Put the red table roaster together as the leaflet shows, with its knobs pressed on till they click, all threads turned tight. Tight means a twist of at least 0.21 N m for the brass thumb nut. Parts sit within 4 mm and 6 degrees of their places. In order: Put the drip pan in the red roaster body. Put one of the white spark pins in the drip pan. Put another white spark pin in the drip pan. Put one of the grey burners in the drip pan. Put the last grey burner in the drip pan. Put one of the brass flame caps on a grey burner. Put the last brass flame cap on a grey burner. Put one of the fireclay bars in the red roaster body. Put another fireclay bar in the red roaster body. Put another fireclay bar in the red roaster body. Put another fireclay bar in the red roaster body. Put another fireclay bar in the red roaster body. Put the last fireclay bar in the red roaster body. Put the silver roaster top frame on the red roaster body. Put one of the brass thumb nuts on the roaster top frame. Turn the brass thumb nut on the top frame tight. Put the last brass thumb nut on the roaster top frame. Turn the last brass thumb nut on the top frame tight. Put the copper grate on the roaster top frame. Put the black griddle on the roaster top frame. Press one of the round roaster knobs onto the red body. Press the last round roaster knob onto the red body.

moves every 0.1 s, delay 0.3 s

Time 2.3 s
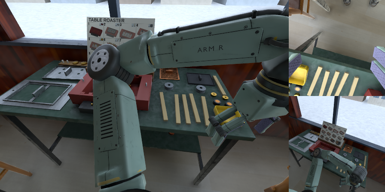C540 R557569296500600500401500484120e478539326

hold
B501501500
B503504499
B506508497
B509512495
B512515494
B516519493
B519522491
B521526490
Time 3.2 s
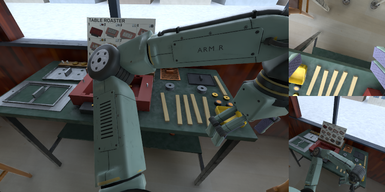C540 R557569296500600500401500484120e478539327

B523529489
B525532488
B528534487
B530537486
B531538485
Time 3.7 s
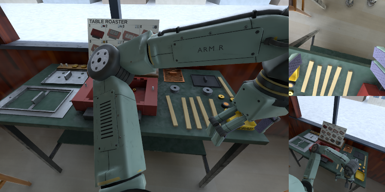C540 R557569296500600500401500484120e478539327

B533540484
B534541484
B536544483
B536544483
B537545482
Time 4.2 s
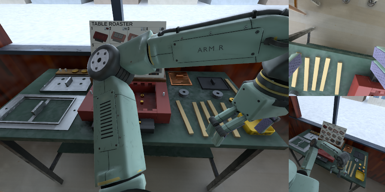C540 R557569296500600500401500484120e478539327

B536544483
B536544483
B536544483
B535543483
B534541484
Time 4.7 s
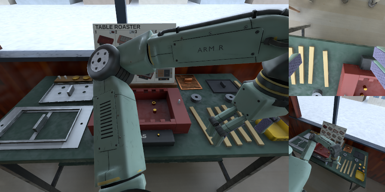C540 R557569296500600500401500484120e478539326

B534541484
B531539485
B529537486
B528535487
B527532488
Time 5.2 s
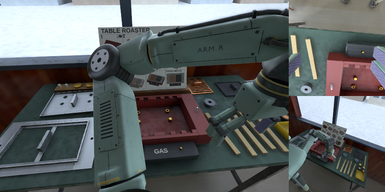C540 R557569296500600500401500484120e478539326

B524528489
B520525490
B518523491
B515519492
B512515494
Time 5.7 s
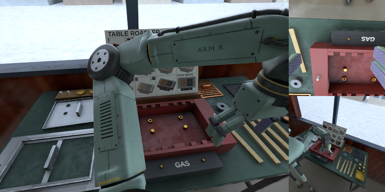C540 R557569296500600500401500484120e478539326

B509512496
B506508497
B504504498
hold
hold
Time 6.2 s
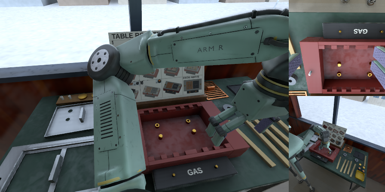C540 R557569296500600500401500484120e478539326

hold
hold
R498500501500501500460
R487502505500509500460
R474505510500518500460e475517501
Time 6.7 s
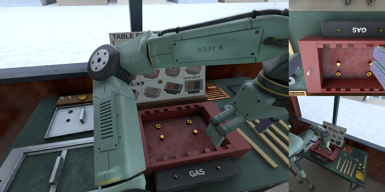C540 R557569296500600500401500484120e478539326

R467507514500522500460e463512494
R466506514500523500460e457506487
R462506514500525500460e454505482
R456508517500530501460e448508477
R449509520500535501460e444511470
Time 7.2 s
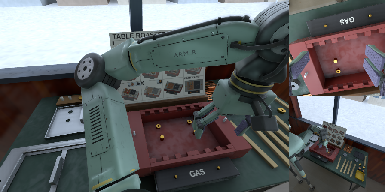C540 R546571300500600500400500509094e468544326

R443510523500539501500e441515463
R441510524500540500500e443516457
R442510523501539500500e452515455
R442510523501540501500e457512452
R442510523501540501500e464509451
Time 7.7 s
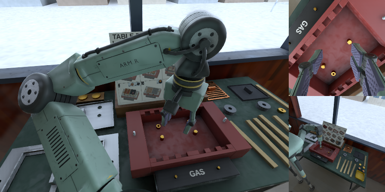C540 R520576311501600500424501565049e440550312

R441511523501541501500e469507450
R442510523501540501500e476502452
R441510524501541501500e481496452
R440510524501541501500e487493457
R440511524501541501500e492488461
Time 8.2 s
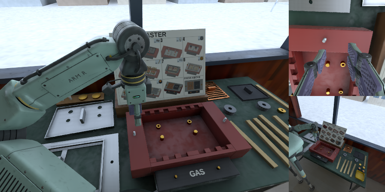C540 R489582323501600500488501599041e417557287

R441510524501541501500e497482466
R441510524501541502500e499483474
R441510524501540501500e500489484
R440511525501540501500e500496492
R443510524501539501500e500499498
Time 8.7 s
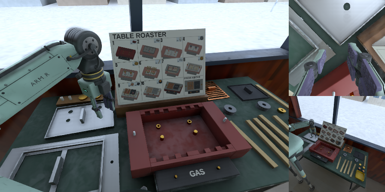C540 R458587336501600499558500581041e410553265

R454508519501532501500e500502503
R468505514501522501500
R484503508501512501500
R495501504
hold
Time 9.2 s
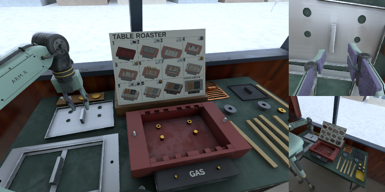C540 R430592347501600499596499529041e410552261

hold
hold
hold
R501510501
R502522502
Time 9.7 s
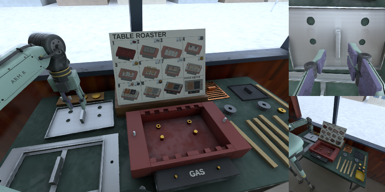C540 R427593348500600500598500522041e410553262

R501530501500501500500e496514498
R501532501e496514496
R500528500e497512497
R500521500
R500510500
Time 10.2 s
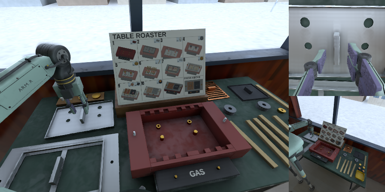C540 R428602349500600500598500521041e409557262

R500503500
hold
R500500500500500500460
hold
hold
hold
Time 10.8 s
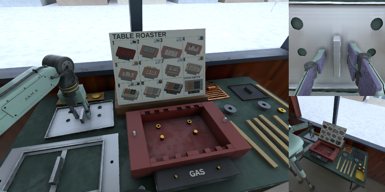C540 R428610349500600500598500521041e408561262

hold
hold
hold
hold
hold
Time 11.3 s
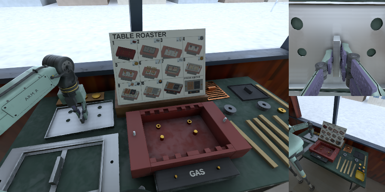C540 R428610349500600500598500521012e408561262

hold
hold
hold
R500488500
R500475499
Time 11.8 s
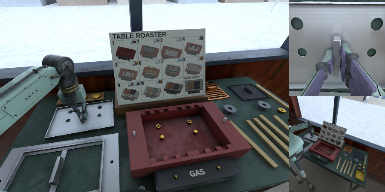C540 R428610349500600500598500521011e408561262

R501462493e504479496
R502455484e504476488
R503458470e502481475
R504470461e500489466
R506481461500500500500e500493466
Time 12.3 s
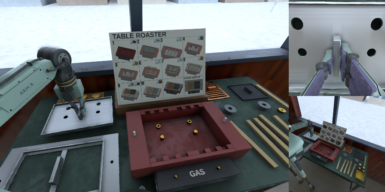C540 R428601347500600500598500521011e409557261

R511486467e501495473
R528487472499501500500e503491482
R547486476e505486492
R561487486499501500500e506482506
R565490497e507480521
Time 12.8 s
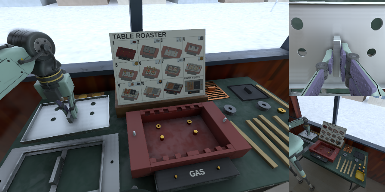C540 R431586330500600501598500521011e409551246

R566493506500501499500e510478533
R567495510500502499500e513476539
R568495512e513486552
R567495512e515494559
R569495513e519499565
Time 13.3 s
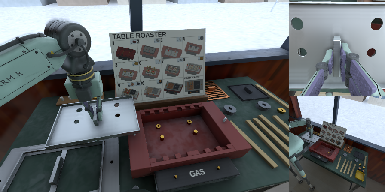C540 R461580324499600500598501520011e413541251

R566495512500501499500e525501565
R567495512e532500564
R567497512501501499500e538503563
R567503512e543502558
R560510511500501499500e542510552
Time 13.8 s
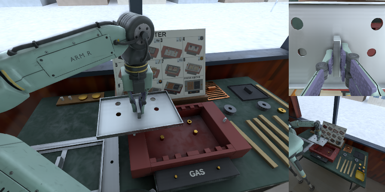C540 R496578330499600500598501518011e423536282

R544518508e531515539
R525523505e516514522
R509515502
hold
hold
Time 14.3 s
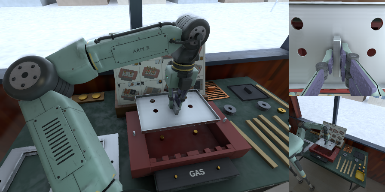C540 R528582335499600499599501517011e444539310

hold
R502500491
R504501482
R505502473e499495496
R505503469e499495496
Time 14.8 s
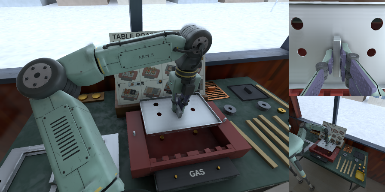C540 R531586336500600500599500517011e445542312

R504506475e500496497
R503507484
R502505493
hold
hold
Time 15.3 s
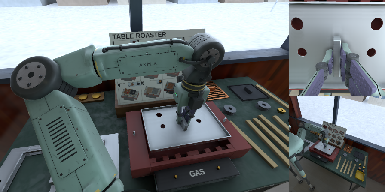C540 R533589323500600500599500517011e444540311

hold
R500500500
R500502500
R500504500
R500504500
R500504500
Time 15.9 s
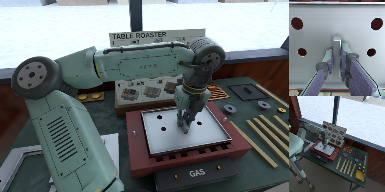C540 R533590322500600500599500517011e444540311

R500505500
R500505500
R500505500
R500504500
R500504499
